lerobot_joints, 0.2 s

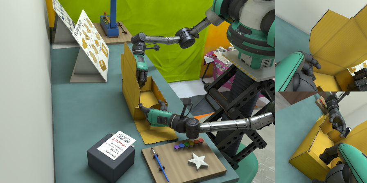R joints 36 24 -23 83 70 -78 -73, 536 -113 44, 21 11 -97, 1 99 11, 30, tips 15 24 125, 24 70 125, 7 69 126, -10 41 69, -21 39 59. L joints 27 35 -34 75 132 -38 -13, 549 96 66, -7 -98 -17, -100 7 0, 45, tips 21 -6 124, 15 -88 124, 6 -44 75, -10 -41 66, -21 -39 59. Torso joints 284. Base. Camera 866 864 689, -26 -79 -56, -96 29 4
{"right_j1.pos": 35.8, "right_j2.pos": 23.9, "right_j3.pos": -23.5, "right_j4.pos": 83.3, "right_j5.pos": 69.8, "right_j6.pos": -78.2, "right_j7.pos": -73.3, "right_grip.pos": 31, "right_thumb_x.pos": 15.2, "right_thumb_y.pos": 24.2, "right_thumb_z.pos": 124.8, "right_index_x.pos": 23.8, "right_index_y.pos": 69.7, "right_index_z.pos": 125.4, "right_middle_x.pos": 6.6, "right_middle_y.pos": 68.8, "right_middle_z.pos": 125.9, "right_ring_x.pos": -9.8, "right_ring_y.pos": 40.9, "right_ring_z.pos": 68.8, "right_little_x.pos": -21.4, "right_little_y.pos": 38.8, "right_little_z.pos": 59.3, "left_j1.pos": 26.8, "left_j2.pos": 35.1, "left_j3.pos": -34.3, "left_j4.pos": 75.3, "left_j5.pos": 132.1, "left_j6.pos": -38.2, "left_j7.pos": -13.3, "left_grip.pos": 47, "left_thumb_x.pos": 20.9, "left_thumb_y.pos": -5.7, "left_thumb_z.pos": 123.7, "left_index_x.pos": 15.2, "left_index_y.pos": -88.4, "left_index_z.pos": 123.9, "left_middle_x.pos": 5.6, "left_middle_y.pos": -43.5, "left_middle_z.pos": 74.6, "left_ring_x.pos": -9.8, "left_ring_y.pos": -40.5, "left_ring_z.pos": 66.1, "left_little_x.pos": -21.0, "left_little_y.pos": -38.8, "left_little_z.pos": 59.4, "t1.pos": 284.4, "forward.pos": 0.0, "left.pos": 0.0, "turn_left.pos": 0.0}

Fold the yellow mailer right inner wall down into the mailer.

{"right_j1.pos": 42.9, "right_j2.pos": 21.6, "right_j3.pos": -26.2, "right_j4.pos": 75.9, "right_j5.pos": 69.7, "right_j6.pos": -85.2, "right_j7.pos": -67.9, "right_grip.pos": 30, "right_thumb_x.pos": 15.3, "right_thumb_y.pos": 24.4, "right_thumb_z.pos": 124.8, "right_index_x.pos": 23.6, "right_index_y.pos": 68.2, "right_index_z.pos": 125.0, "right_middle_x.pos": 5.6, "right_middle_y.pos": 67.8, "right_middle_z.pos": 124.8, "right_ring_x.pos": -9.8, "right_ring_y.pos": 40.9, "right_ring_z.pos": 67.8, "right_little_x.pos": -20.8, "right_little_y.pos": 38.9, "right_little_z.pos": 58.4, "left_j1.pos": 26.7, "left_j2.pos": 34.7, "left_j3.pos": -34.4, "left_j4.pos": 74.5, "left_j5.pos": 132.2, "left_j6.pos": -38.3, "left_j7.pos": -13.4, "left_grip.pos": 48, "left_thumb_x.pos": 17.7, "left_thumb_y.pos": -5.7, "left_thumb_z.pos": 123.7, "left_index_x.pos": 12.8, "left_index_y.pos": -89.1, "left_index_z.pos": 123.5, "left_middle_x.pos": 5.3, "left_middle_y.pos": -43.7, "left_middle_z.pos": 75.0, "left_ring_x.pos": -9.9, "left_ring_y.pos": -40.3, "left_ring_z.pos": 66.3, "left_little_x.pos": -21.6, "left_little_y.pos": -38.7, "left_little_z.pos": 59.4, "t1.pos": 284.1, "forward.pos": 0.0, "left.pos": 0.0, "turn_left.pos": 0.0}
